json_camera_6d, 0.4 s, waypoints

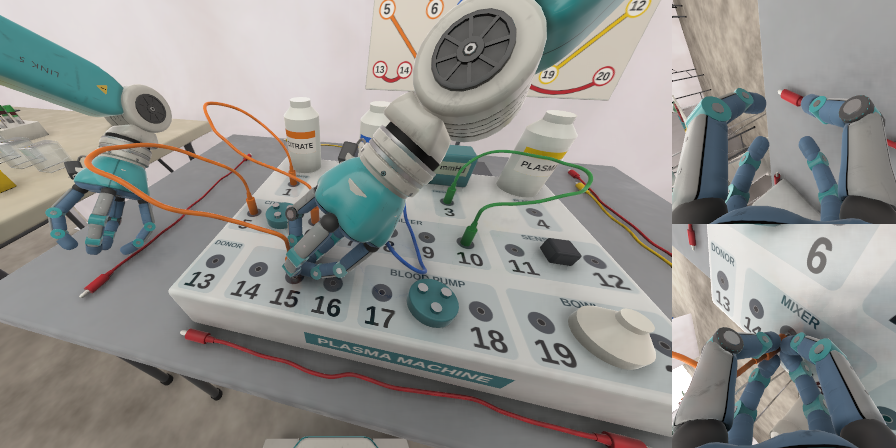R -36 43 248, -61 66 43, 66 73 -18, 4, tips 0 -13 121, 5 0 122, 0 4 122, -14 0 121. L -348 30 332, -15 98 -11, -59 0 81, 44, tips 0 28 123, 29 0 123, 0 -29 123, -29 0 123. Base. Head 0 41. Camera 1053, 0 -75 -66
{"right": {"position": [-0.036, 0.043, 0.248], "rotation": [0.431, -0.177, 0.885, 0.663, 0.727, -0.177], "gripper": 0.004, "thumb": [0.000, -0.013, 0.121], "index": [0.005, 0.000, 0.122], "middle": [0.000, 0.004, 0.122], "ring": [-0.014, 0.000, 0.121]}, "left": {"position": [-0.348, 0.030, 0.332], "rotation": [-0.794, -0.192, -0.578, -0.588, 0.000, 0.809], "gripper": 0.044, "thumb": [0.000, 0.028, 0.123], "index": [0.029, 0.000, 0.123], "middle": [0.000, -0.029, 0.123], "ring": [-0.029, 0.000, 0.123]}, "base": [0.000, 0.000, 0.000], "head": [0.001, 0.716]}

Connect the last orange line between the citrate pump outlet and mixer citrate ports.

{"right": {"position": [-0.036, 0.045, 0.251], "rotation": [0.432, -0.177, 0.884, 0.664, 0.726, -0.179], "gripper": 0.000, "thumb": [0.000, 0.017, 0.093], "index": [-0.037, 0.000, 0.065], "middle": [0.000, -0.036, 0.067], "ring": [0.027, 0.000, 0.075]}, "left": {"position": [-0.348, 0.029, 0.332], "rotation": [-0.794, -0.192, -0.577, -0.588, 0.000, 0.809], "gripper": 0.044, "thumb": [0.000, 0.028, 0.123], "index": [0.029, 0.000, 0.123], "middle": [0.000, -0.029, 0.123], "ring": [-0.029, 0.000, 0.123]}, "base": [0.000, 0.000, 0.000], "head": [0.001, 0.716]}
